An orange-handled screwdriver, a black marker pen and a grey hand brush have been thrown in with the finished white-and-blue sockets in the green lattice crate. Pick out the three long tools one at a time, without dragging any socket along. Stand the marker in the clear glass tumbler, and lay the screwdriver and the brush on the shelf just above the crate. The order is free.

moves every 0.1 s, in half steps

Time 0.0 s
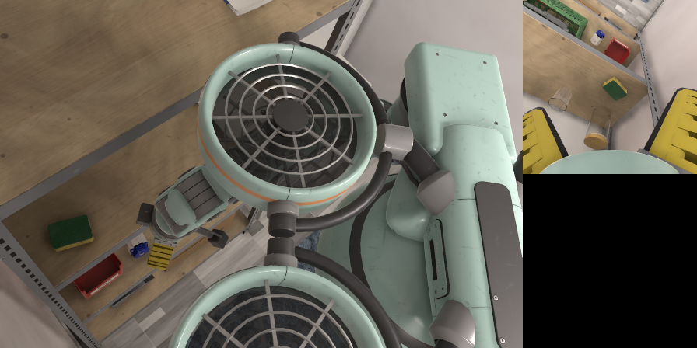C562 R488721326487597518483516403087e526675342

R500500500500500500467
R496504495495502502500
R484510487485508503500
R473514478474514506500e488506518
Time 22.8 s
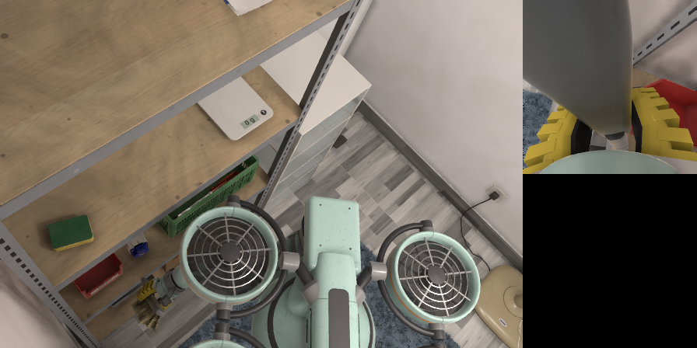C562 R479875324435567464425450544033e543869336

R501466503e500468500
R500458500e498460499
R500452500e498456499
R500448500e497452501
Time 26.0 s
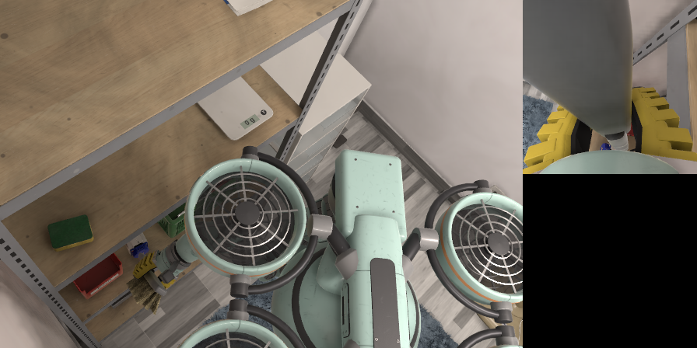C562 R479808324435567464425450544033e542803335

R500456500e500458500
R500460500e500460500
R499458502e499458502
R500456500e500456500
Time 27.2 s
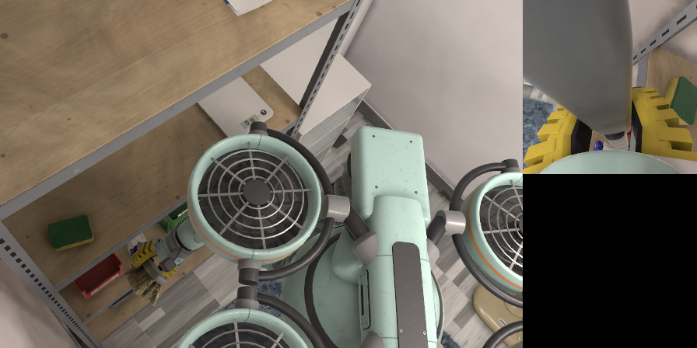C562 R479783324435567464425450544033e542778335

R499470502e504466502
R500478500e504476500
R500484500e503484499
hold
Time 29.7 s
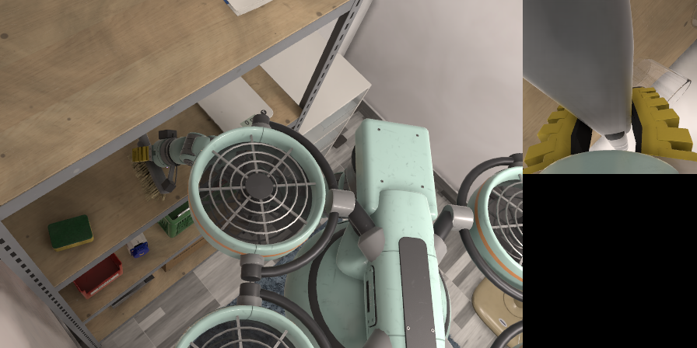C562 R473791403438574526423447465033e538777382

R526492599530484478500
R529488596530484475500
R533482594526484473500
R538484589523484471500
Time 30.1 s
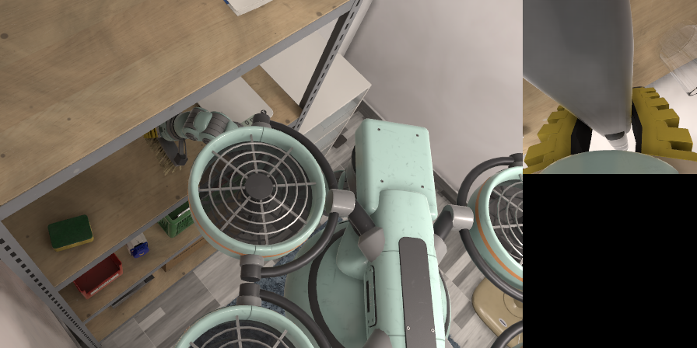C562 R478789422447577535421469448033e539772393

R544488586522484469500
R547492581520484468500
R543510567516486470500
R538528551511488476500
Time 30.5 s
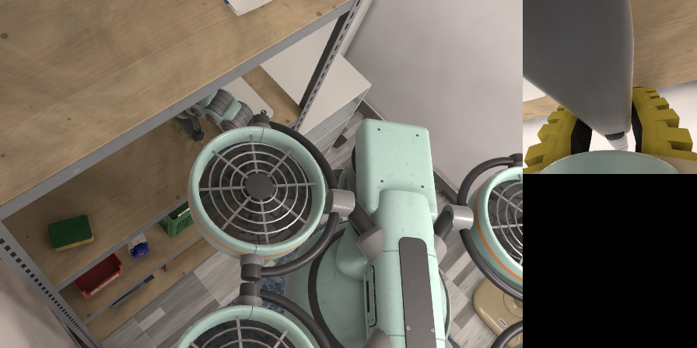C562 R487788438460582540423494437033e540766401

R522542526506494485500
R508542507
R497528496
hold
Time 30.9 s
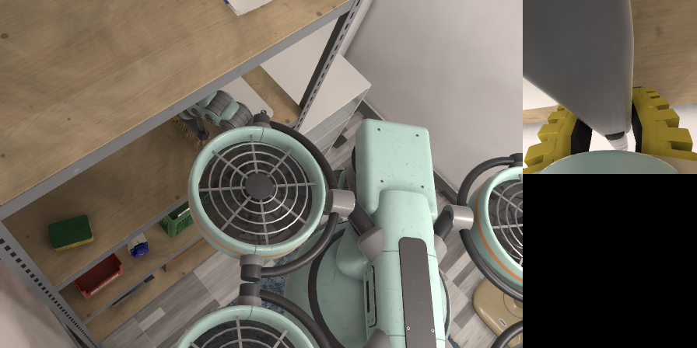C562 R490796441465584541425501434033e542770402

hold
hold
hold
R500500500
R500504500
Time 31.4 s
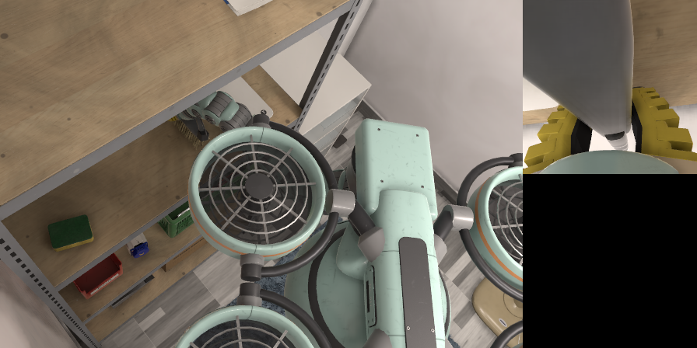C562 R490796442464584542424500435033e542770402

R500510500
R500510500
R500510500
R500510500
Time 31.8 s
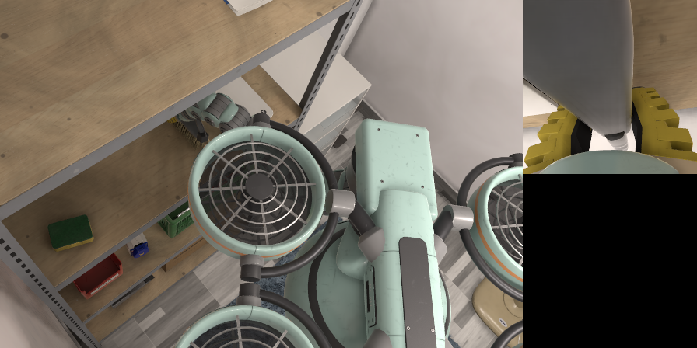C562 R490799442464584542424500435033e542771401

R500510500
R500498500
hold
hold
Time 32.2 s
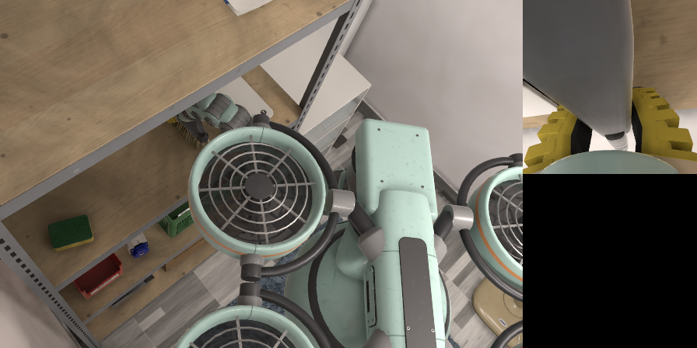C562 R490799442464584542424500435033e542771401

hold
hold
hold
R500500500500500500530
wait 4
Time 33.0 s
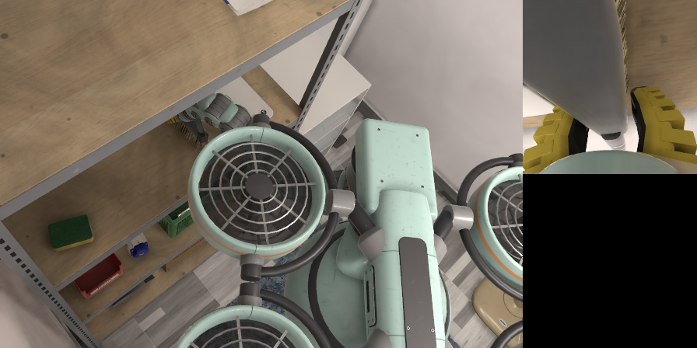C562 R490799442464583542424500435041e542771401

hold
hold
hold
R501498498
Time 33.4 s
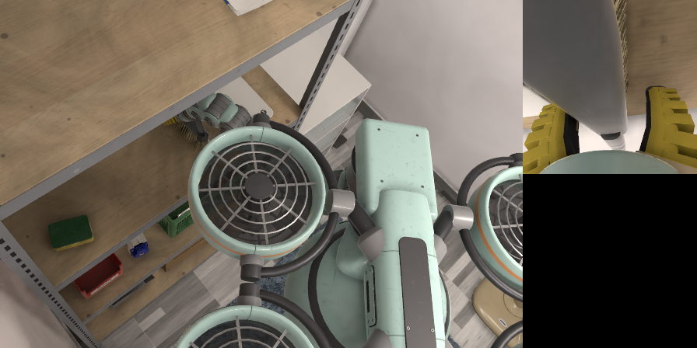C562 R490799442464584542424500435062e542771401

R505484496
R507462492
R505440482501500503500
R497428469501500507500e502468501
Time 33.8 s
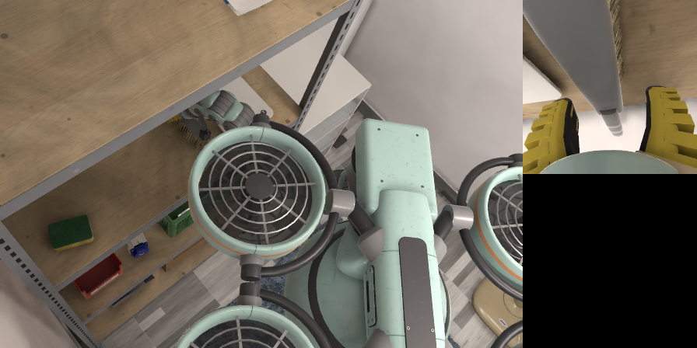C562 R491791439463583542424500435062e543769402

R477446446499500515500
R454474427499500522500
R444502407496498528500e501520462
R447514402494498527500
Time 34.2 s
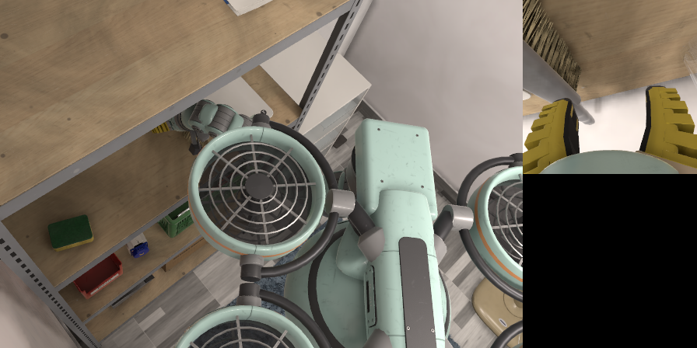C562 R482786424450577541426487434062e542769397

R457522403491500525500
R462526399488500525500
R471526395486500525500
R478524394486500522500
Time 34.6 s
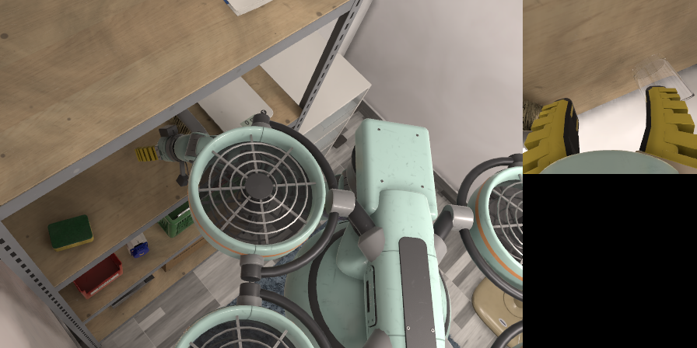C562 R475791403438570535429470436062e542776387

R485518394485500519500
R495516392483502518500
R503514390480504516500
R510512394478506515500
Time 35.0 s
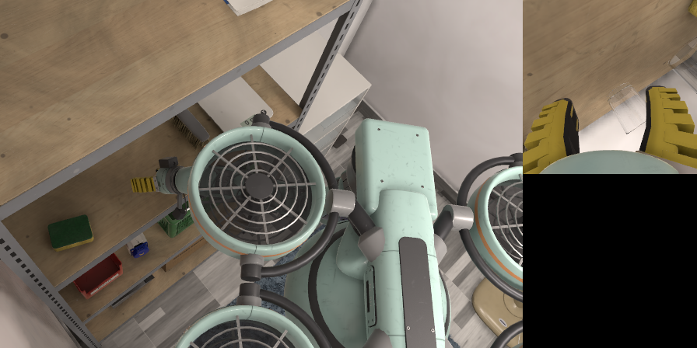C562 R475794382430566528433454442062e544783375

R519508394479506513500
R526506395479506513500e524526431
R531508403478504511500e527524435
R531504414479504509500e527520442
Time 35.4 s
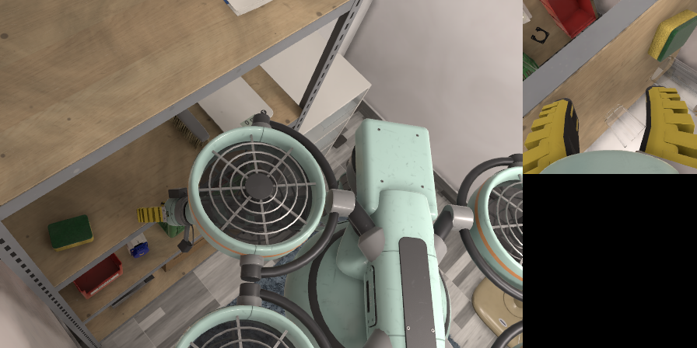C562 R480795361425563520436439453062e549788362

R526502437483504506500
R522504453487504502500
R514502474495502502500
hold
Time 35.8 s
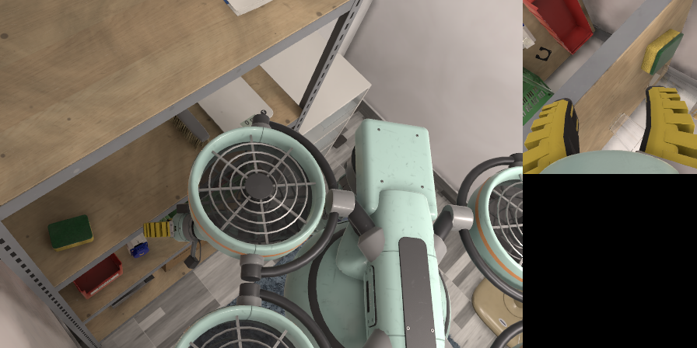C562 R484796352424563517437435459062e553790355

R500500500500500500500
hold
hold
R500502500
R500506500
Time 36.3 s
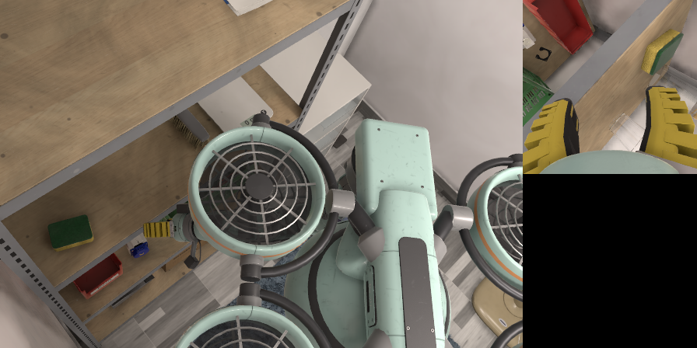C562 R484796353424563517437435459062e553790355

R500512500e500512500
R500520500e500522500
R500528500e498530499
R500532500e500534500
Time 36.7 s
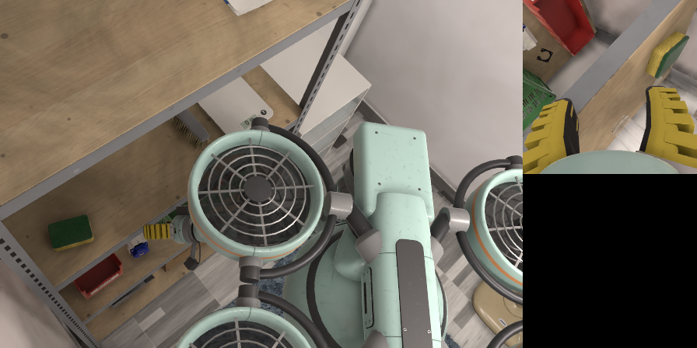C562 R484800352424563517437435459062e553794355

R500540500e500540500
R500548500e502546501
R500554500e504550500
R500554500e504550500
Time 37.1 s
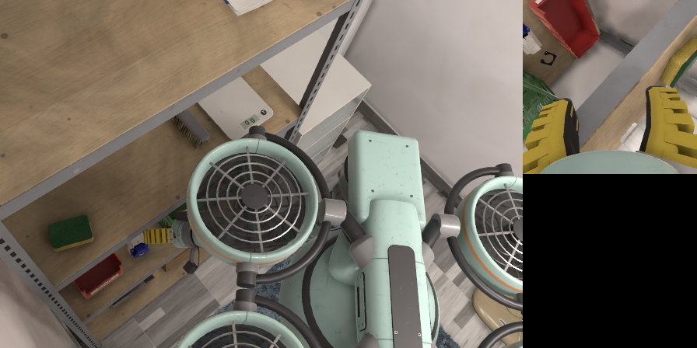C562 R484808353424563517436435459062e554803355

R500548500e502546501
R500546500e502546501
R500542500e500544500
R500544500e500544500
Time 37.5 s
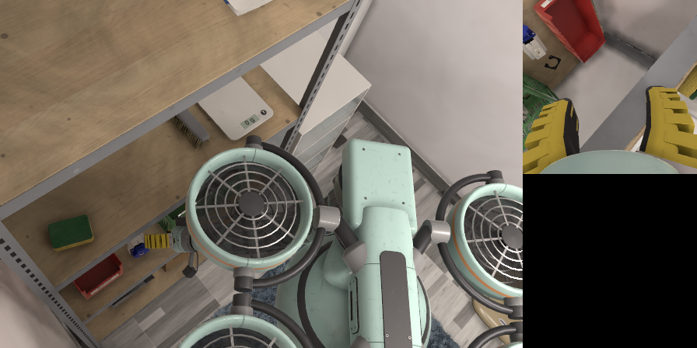C562 R484819353424563517436435459062e554812355

R500540500e500542500
R500540500e500542500
R500542500e500544500
R500548500e500546500
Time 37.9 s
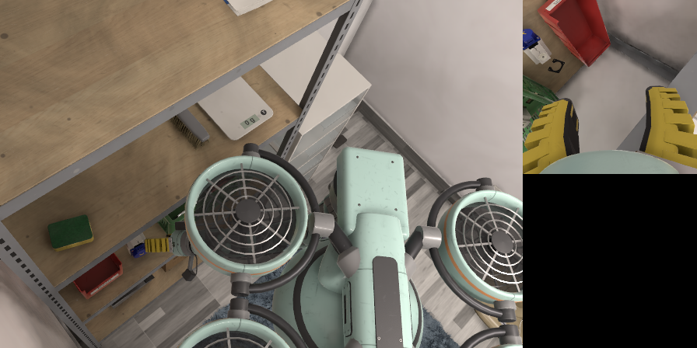C562 R484828353424563517437435459062e554821355

R500546500e500546500
R500546500e500546500
R498544499e500546500
R500544500e500544500
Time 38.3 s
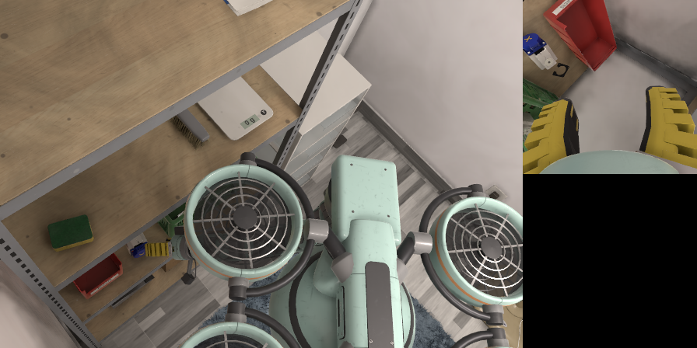C562 R484837353424563517436435459062e554830355

R501542498e500542500
R500542500e500542500
R500542500e500544500
R500544500e500546500
